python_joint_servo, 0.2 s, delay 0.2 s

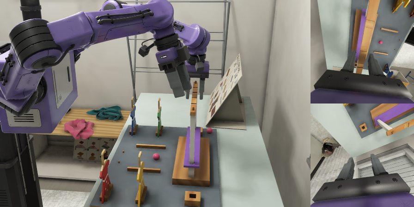R joints 145 41 55 97 81 100 -145, 543 -227 408, 32 -11 -94, 35 94 1, 50. L joints 132 -9 26 59 12 -88 139, 593 37 291, 0 0 -100, -100 8 0, 38. Torso joints 734. Base. Camera 521 -1157 740, -5 93 -37, 100 5 -1
right.servo_j([2.525, 0.711, 0.954, 1.690, 1.405, 1.739, -2.537])
right.gripper.move(0.050)
left.servo_j([2.299, -0.165, 0.454, 1.027, 0.209, -1.542, 2.433])
left.gripper.move(0.038)
torso.move(0.734)
base.move(0.000, 0.000, 0.000)

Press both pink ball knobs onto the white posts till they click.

right.servo_j([2.371, 0.605, 1.032, 1.788, 1.441, 1.648, -2.080])
right.gripper.move(0.047)
left.servo_j([2.359, -0.144, 0.472, 0.984, 0.257, -1.664, 2.442])
